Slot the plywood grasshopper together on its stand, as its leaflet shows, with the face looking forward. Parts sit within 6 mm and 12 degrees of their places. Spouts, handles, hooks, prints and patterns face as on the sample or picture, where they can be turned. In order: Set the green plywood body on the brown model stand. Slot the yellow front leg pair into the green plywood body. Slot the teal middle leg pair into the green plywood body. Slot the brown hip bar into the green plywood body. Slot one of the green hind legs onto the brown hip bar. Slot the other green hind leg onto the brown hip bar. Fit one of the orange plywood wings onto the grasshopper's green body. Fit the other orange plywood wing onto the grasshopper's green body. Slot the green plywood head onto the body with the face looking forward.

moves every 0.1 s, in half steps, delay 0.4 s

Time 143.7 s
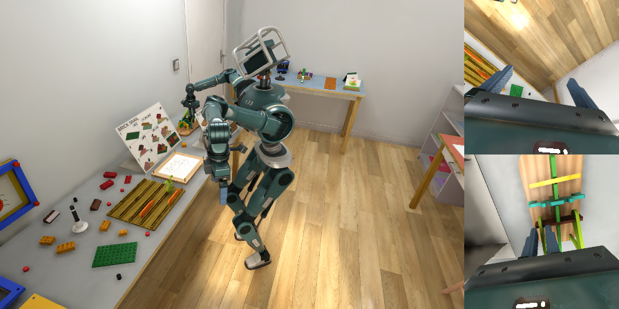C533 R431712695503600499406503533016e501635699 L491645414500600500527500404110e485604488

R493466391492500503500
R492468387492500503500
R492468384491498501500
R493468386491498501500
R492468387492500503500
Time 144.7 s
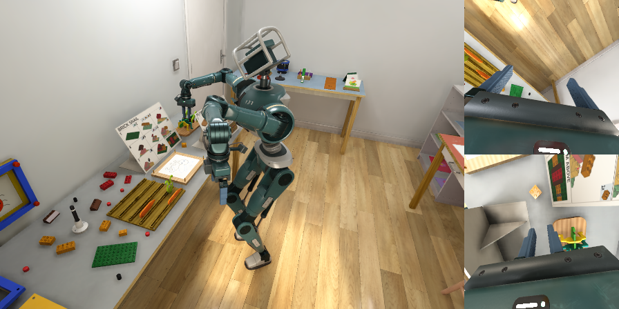C533 R428692647498599488406502533024e493634696 L491645414500600500527500404110e485604488

R492480384492498503500
R492484384490498503500
R492490384490500503500e435484441
R492498384491500504500
R492506384491500504500
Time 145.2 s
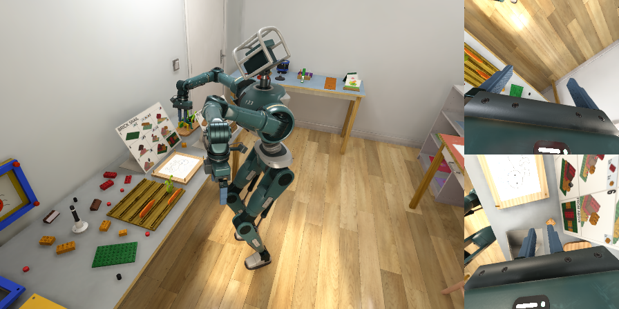C533 R426685617495598481405501532024e477631689 L491645414500600500527500404110e485604488

R492514384491500504500
R492522387492500503500
R493530389492500503500
R493534389491500504500
R491536390491500504500
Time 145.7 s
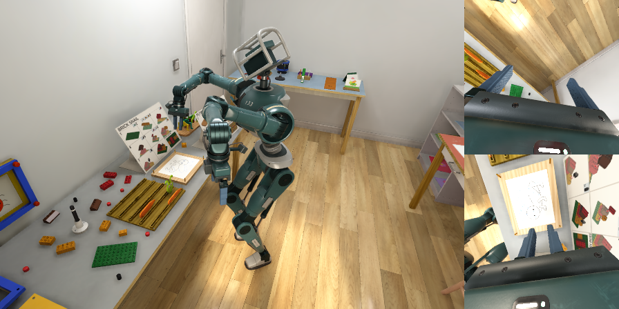C533 R424684587492596473405501532024e460628673 L491645414500600500527500404110e485604488

R491536390491500504500e466518409
R493538389491500504500e472518407
R493538389491498504500
R491538393492498503500
R491530403492500503500
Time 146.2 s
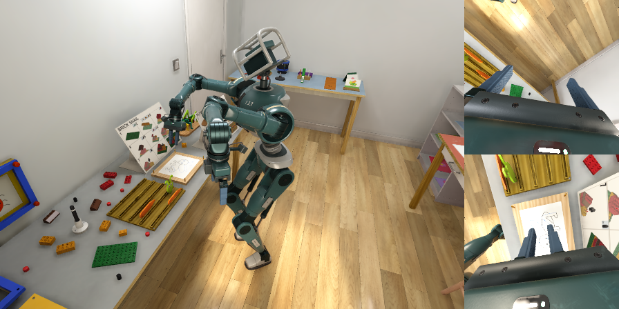C533 R423692558490594467405501532024e447631651 L491645414500600500527500404110e485604488

R494526418494500505500
R495520442495500504500
R496514464
R497506482
hold
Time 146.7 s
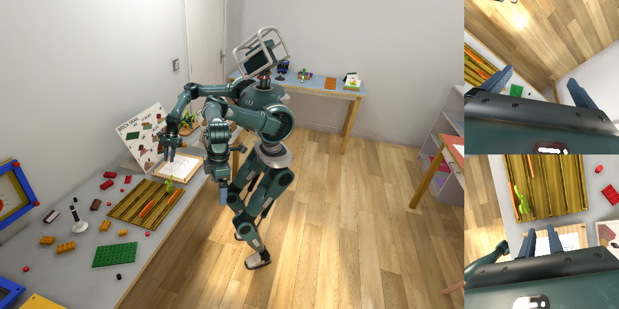C533 R421701530488591460405501531024e442637627 L491645414500600500527500404110e485604488

hold
hold
hold
B501501500
B503504500
B507509500
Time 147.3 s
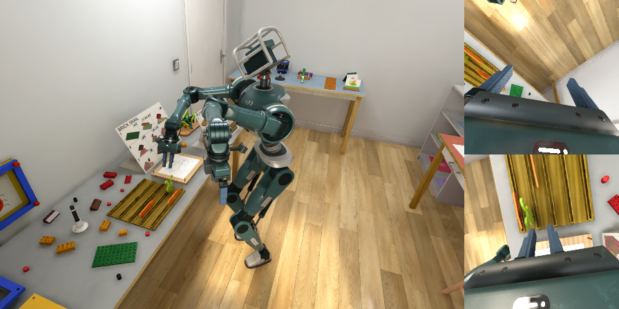C533 R421703523487590459405500531024e443640618 L491645414500600500527500404110e485604488

B512516500
B516523500
B520528500
B524532500
B526535501
B526536501
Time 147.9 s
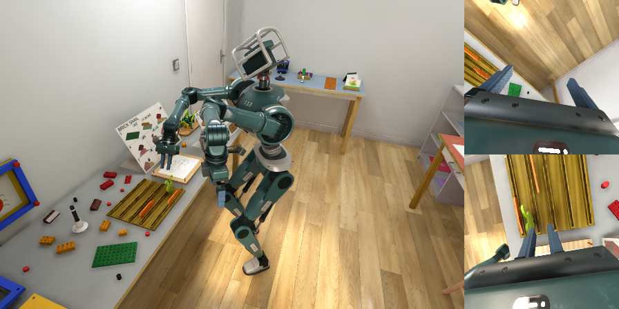C533 R419703518487590459405500531024e441640615 L489645409500600499527500404110e483604484

B526536500
B525534500
R498500501 B522530500
B519526500
B515520500
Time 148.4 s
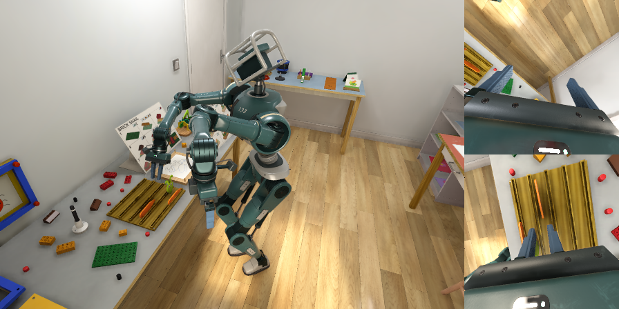C533 R411703497487590459405500531024e434640595 L482645388500600500527500404110e476604464

B511514500
B505507500
hold
hold
hold
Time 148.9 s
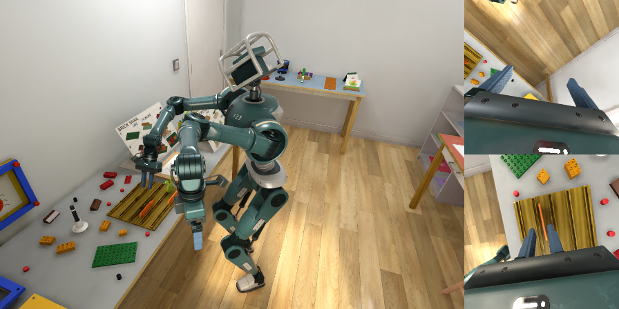C533 R405704481487590459405500531024e428640578 L476646372500600500527500404110e470604447

hold
hold
hold
R500510500
R501522502
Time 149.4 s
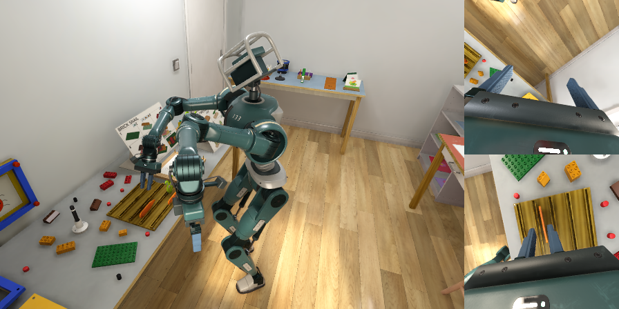C533 R405703480487590459405500531024e427640576 L475645371500600500527500404110e469604445

R503534500
R503540500
R503538500
R501530502
R501516502
hold
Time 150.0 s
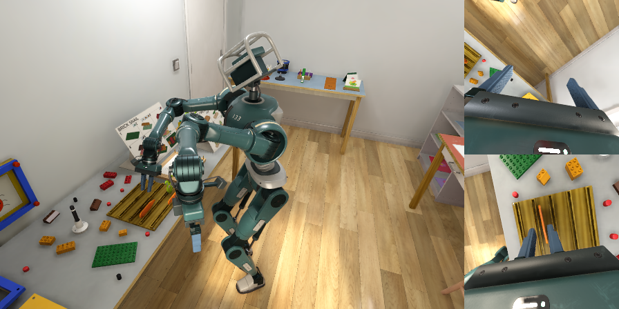C533 R405707480487590459405500531024e427642575 L475645371500600500527500404110e469604445

hold
hold
hold
hold
hold
hold
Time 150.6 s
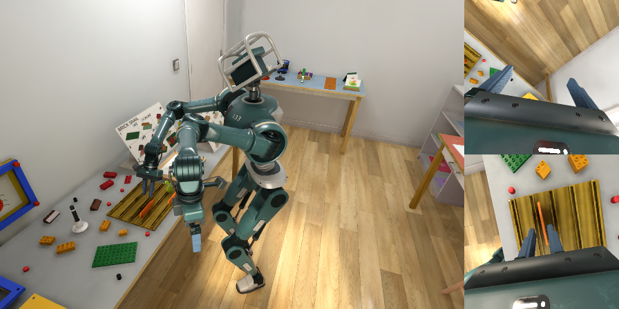C533 R406713480487590459405500531024e428646575 L475645371500600500527500404110e469604445

R497502492
R494508482
R491516467
R488522457
R485530456498500501500
R487538462
R492544476
R495542486
R498534497
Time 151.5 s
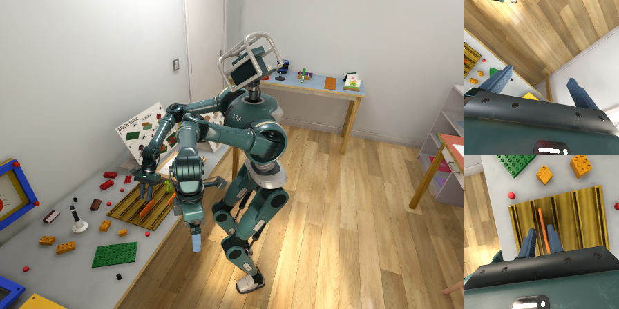C533 R404716474487590459405500531024e429648568 L475645371500600500527500404110e469604445

R500526500
R500516500
R499508498
R500504500500502500500
hold
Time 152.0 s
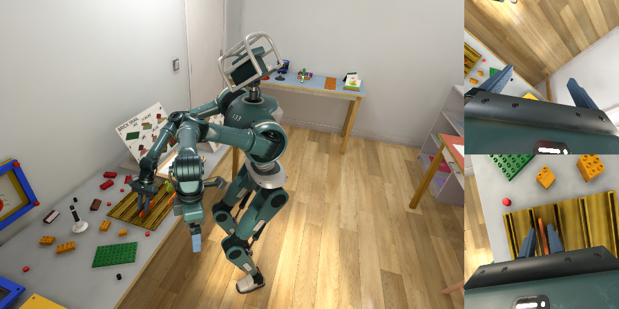C533 R402726469487590458405500531024e432654560 L475645371500600500527500404110e469604445

hold
R498500501500500500476
hold
hold
hold
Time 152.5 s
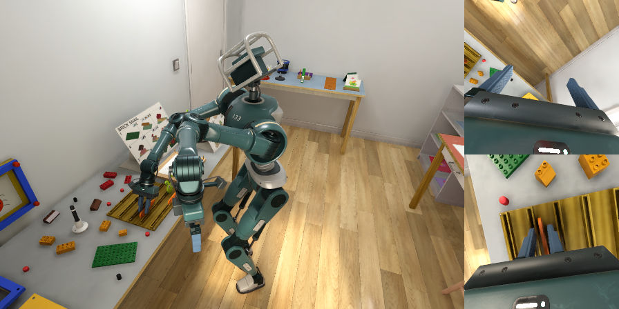C533 R402729469486590458405500531024e433656559 L475645371500600500527500404110e469604445

hold
hold
hold
hold
R500494500
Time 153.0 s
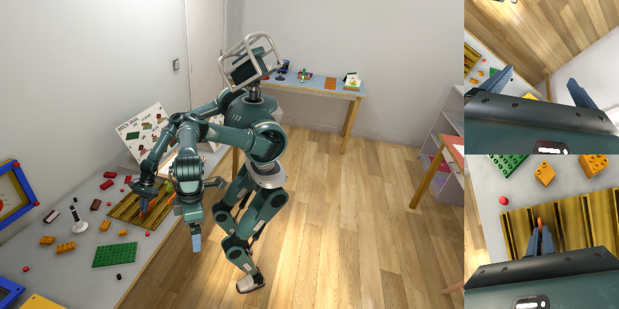C533 R402729469486590458405500531005e433656559 L475645371500600500527500404110e469604445

R500486500
R500468500
R500452500
R499436506
R500430517502500499500
R501434539503500498500
R502446560506500498500
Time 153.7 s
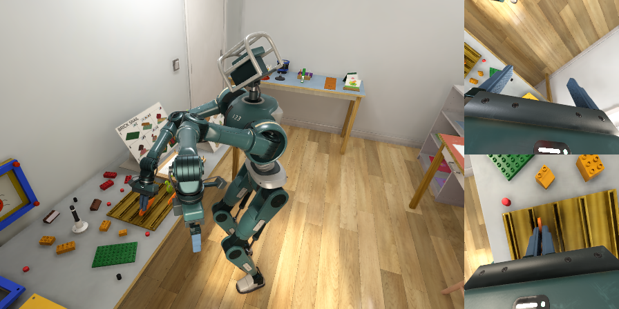C533 R402724469486590458405500531005e432654560 L475645371500600500527500404110e469604445

R502462588508500497500
R502472605508500497500
R502480615509502496500e496470597
R502482618510502497500
R503482619512500496500
